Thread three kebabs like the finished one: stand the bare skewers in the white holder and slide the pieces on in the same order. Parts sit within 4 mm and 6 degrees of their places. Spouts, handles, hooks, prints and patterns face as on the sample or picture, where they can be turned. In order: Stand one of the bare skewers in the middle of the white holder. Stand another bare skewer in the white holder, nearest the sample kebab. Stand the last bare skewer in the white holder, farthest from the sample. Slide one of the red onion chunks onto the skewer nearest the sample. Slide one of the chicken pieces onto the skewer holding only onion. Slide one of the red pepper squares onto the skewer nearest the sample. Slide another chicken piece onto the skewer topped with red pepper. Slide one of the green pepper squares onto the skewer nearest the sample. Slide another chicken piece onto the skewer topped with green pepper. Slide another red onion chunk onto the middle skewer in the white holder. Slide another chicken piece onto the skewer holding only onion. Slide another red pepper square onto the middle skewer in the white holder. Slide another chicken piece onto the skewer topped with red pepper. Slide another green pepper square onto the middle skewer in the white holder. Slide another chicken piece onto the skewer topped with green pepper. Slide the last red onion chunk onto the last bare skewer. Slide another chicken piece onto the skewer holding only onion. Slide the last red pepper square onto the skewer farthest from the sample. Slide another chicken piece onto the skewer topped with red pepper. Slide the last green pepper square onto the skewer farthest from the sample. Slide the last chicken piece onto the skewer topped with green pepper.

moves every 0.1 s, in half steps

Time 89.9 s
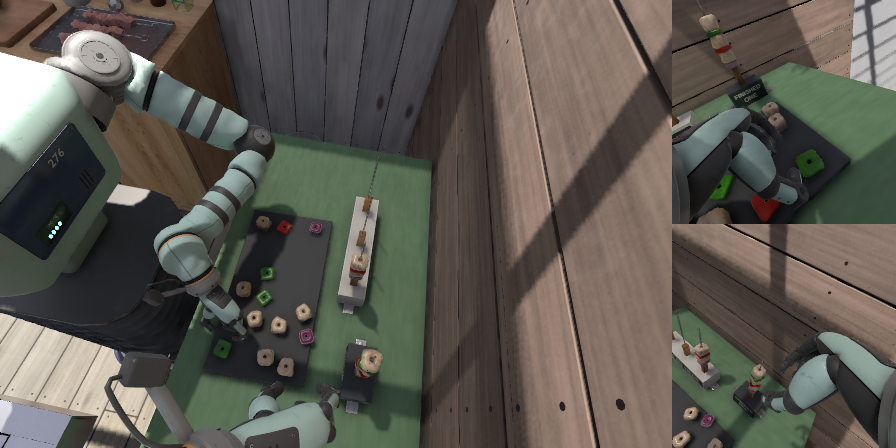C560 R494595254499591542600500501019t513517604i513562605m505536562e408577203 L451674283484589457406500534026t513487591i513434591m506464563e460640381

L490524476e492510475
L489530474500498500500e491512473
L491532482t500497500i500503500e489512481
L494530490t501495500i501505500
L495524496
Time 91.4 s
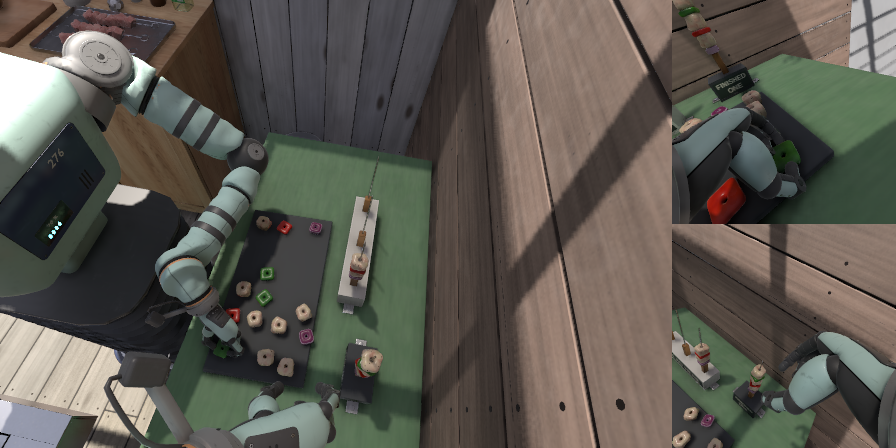C560 R494595254500591542600500501019t513517604i513562605m505536562e408577203 L449685277485589457406500533014t514481591i514444591m506464558e456644376

L499492503t501490497i502510497m500500497
L500470504
L504444507499498498500m500500497e516480500
L522424517500496500500e525466511
L541414529500496500500t501491496i501508498m500500498e532456525
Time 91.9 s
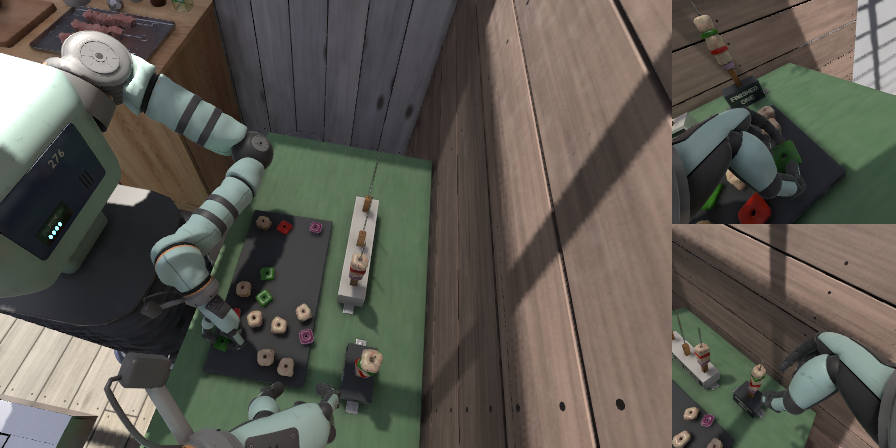C560 R494595254500591542600500501019t513517604i513562605m505536562e408577203 L453672280486589457405500531013t514480592i515445591m506464554e459640377

L557418540500496500500t501490495i501509497m500499498e534448540
L566428547500496500500e532448549
L568430548500496500500m500499499e528446553
L571430548500496500500
L571430548500496500500t500494497i500506498
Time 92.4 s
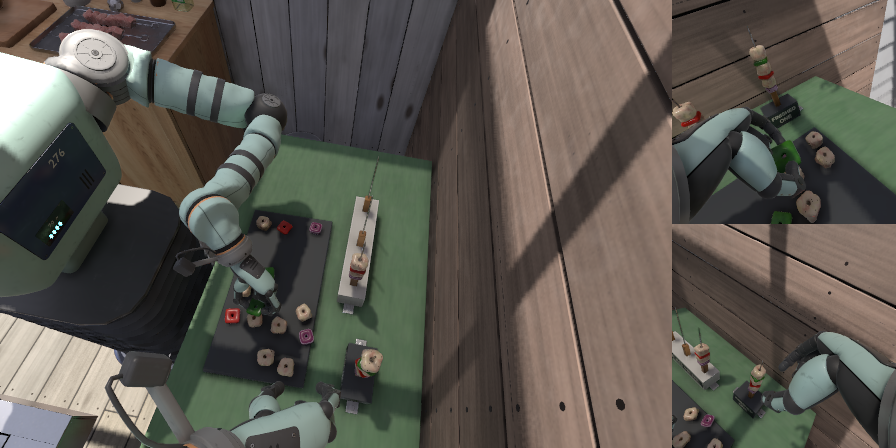C560 R494595254499591542600500501019t513517604i513562605m505536562e408577203 L472653292487589456404500528014t514480592i515444591m506463553e467625390

L569430549500494500500t501496497i500504499
L568430548
L570432547499496498500
L571430548499496498500
L569430549500496500500
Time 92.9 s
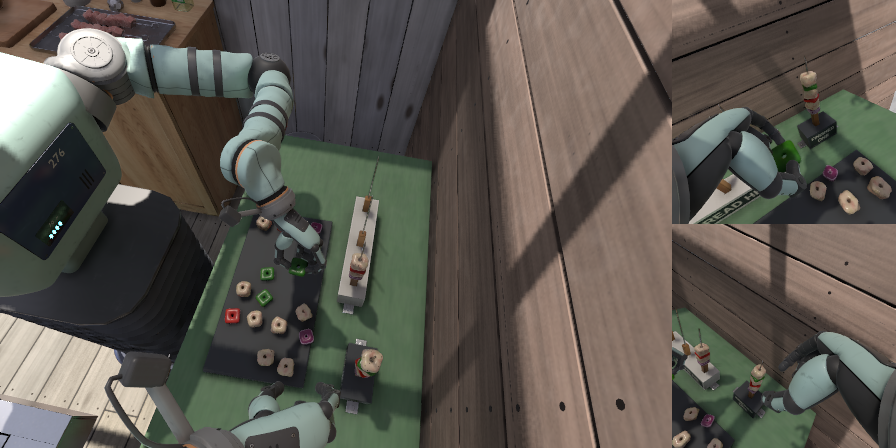C560 R494595254499591542600500501019t513517604i513562605m505536562e408577203 L491634305489589456403500524014t515480591i514443592m506462553e469611403

L568430548500494500500
L570434547
L579446534502496499500
L586460518501494497500t499497498
L572484499499494498500t499496498i501506498
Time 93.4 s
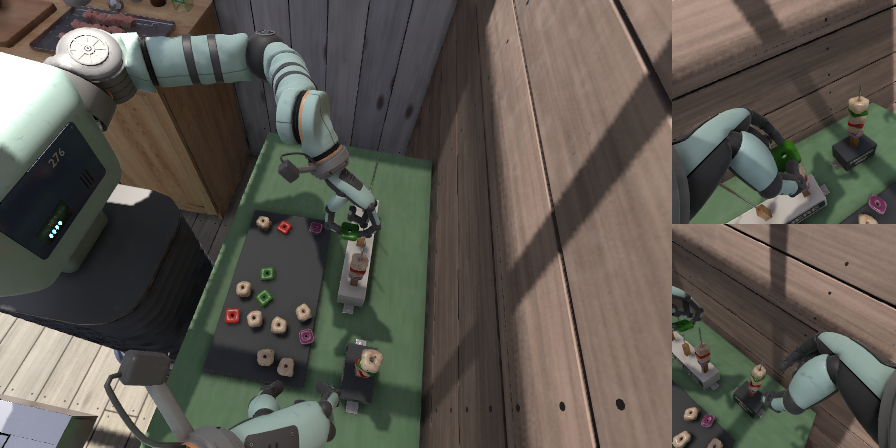C560 R494595255500591542600500501019t513517604i513562605m505536562e408577203 L513620314491589455402500520014t515480591i514443592m506462553e469602407

L552504485t499495497i501507497
L528508488t499494497i501508497
Lt500493497i501509497
hold
Lt500496498i501506498
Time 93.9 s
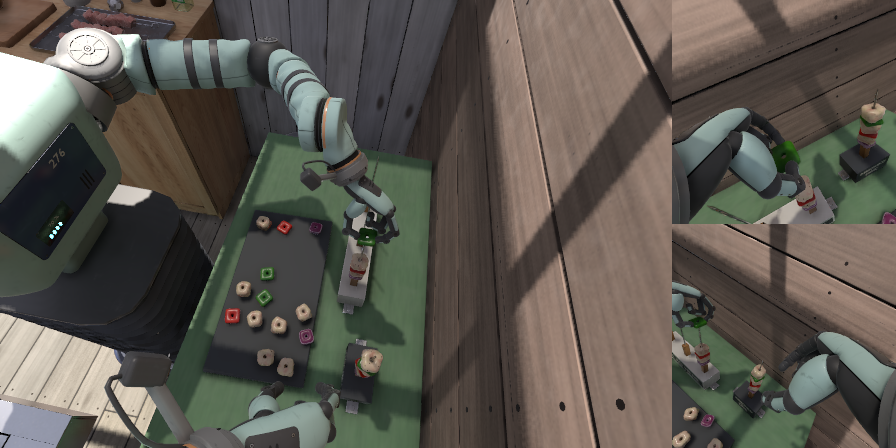C560 R494595254500591542600500501019t513517604i513562605m505536562e408577203 L518622312492589455402500519014t514480591i514444592m506462553e470603403

Lt500497498i501505499
hold
L497498499
L497498499
hold
hold
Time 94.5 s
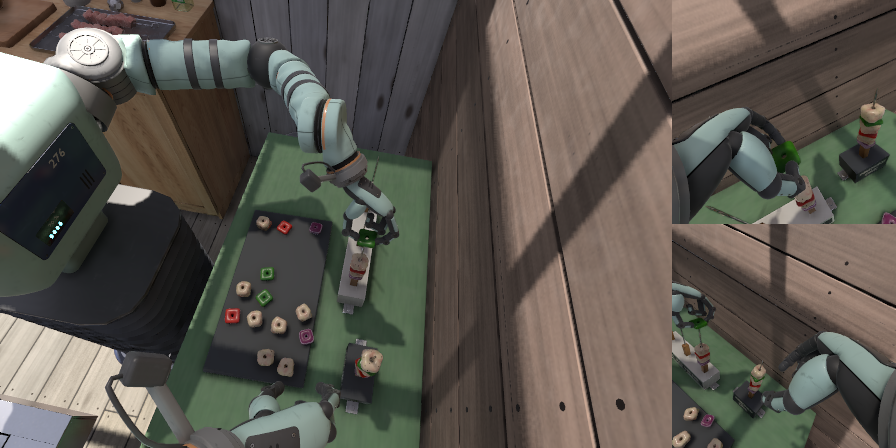C560 R494595254499591542600500501019t513517604i513562605m505536562e408577203 L518622312492589455402500519014t514480591i515443592m506462553e470603403

L497502502
L496508505t500496497i501506497
L498516504
L497520502t500496498
L497524502
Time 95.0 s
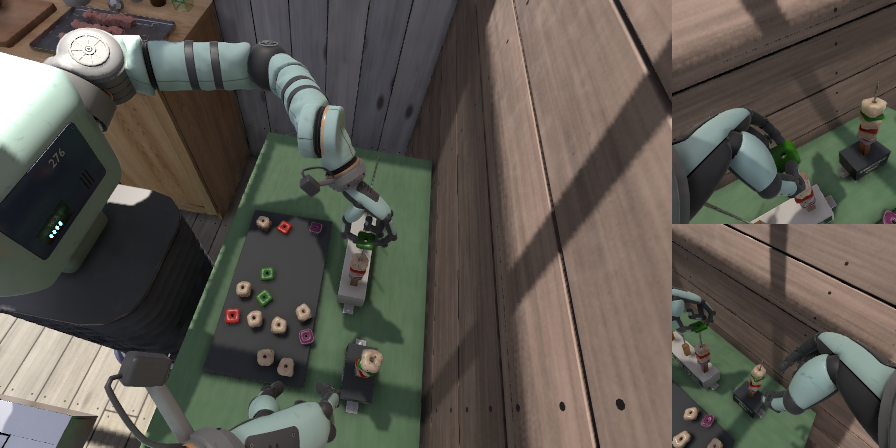C560 R494595254499591542600500501019t513517604i513562605m505536562e408577203 L518626312492589455402500519014t514480591i515443591m506462553e470605403

L498532501t500495498
L498548501t500494497i500507498
L498562501t500493497i501508498
L500564500t500491496i501509497
L498556501t500490496i502510497
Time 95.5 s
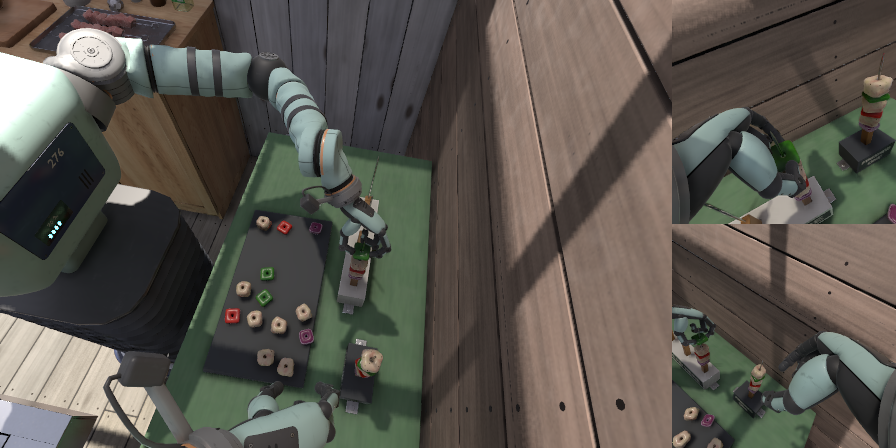C560 R494595254499591542600500501019t513517604i513562605m505536562e408577203 L518638312492589455402500519014t515480591i515444590m506462553e468612403

L498540501t500489495i502511496
L498526501
L498514501i501510497
hold
L498502501
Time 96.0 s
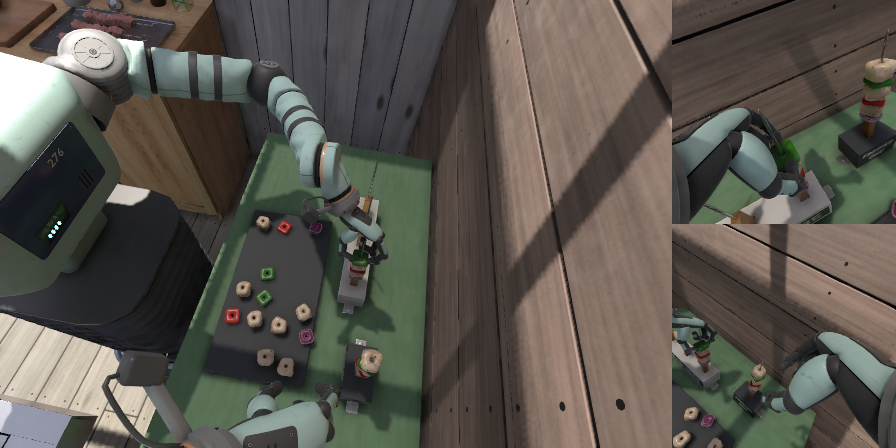C560 R494594255500591542600500501019t513517604i513562605m505536562e408577203 L518643312492589455402500519013t515479591i515444590m506462553e468616403

L499496503
L499496503
hold
hold
Lt500490496i502510497
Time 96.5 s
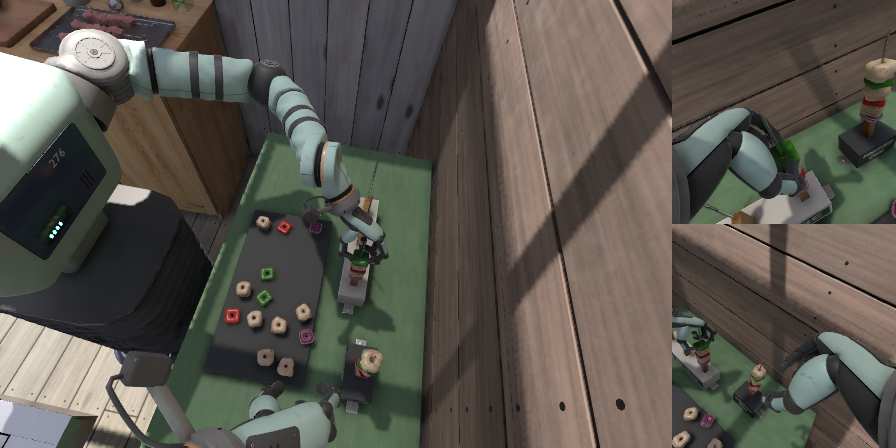C560 R494595254499591542600500501019t513517604i513562605m505536562e408577203 L518643312492589455402500519013t515479591i514444591m506462553e468615404

Lt500492499i500506502
Lt501500508i499494512m500500503
Lt499516514i498477514m500500505
Lt497526511i498470507m500499506
Lt499526504i500477500m500500505
